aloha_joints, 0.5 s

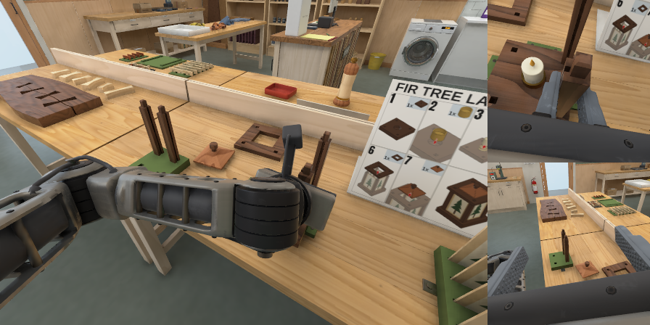R joints 71 41 -15 139 -105 76 25, 354 -80 454, 63 77 -11, 77 -61 19, 110. L joints 67 14 -81 124 -161 91 73, 413 -75 145, 74 -36 -57, -43 -90 0, 21. Torso joints 404. Base. Camera 125 9 438, 77 8 -64, 10 -100 0
[1.175, 0.236, -1.417, 2.171, -2.808, 1.596, 1.271, 0.19, 1.234, 0.710, -0.254, 2.427, -1.833, 1.320, 0.432, 1.00, 0.404, 0.000, 0.000, 0.000]

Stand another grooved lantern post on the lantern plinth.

[1.171, 0.238, -1.421, 2.172, -2.815, 1.593, 1.273, 0.44, 1.234, 0.709, -0.254, 2.427, -1.833, 1.320, 0.433, 1.00, 0.404, 0.000, 0.000, 0.000]
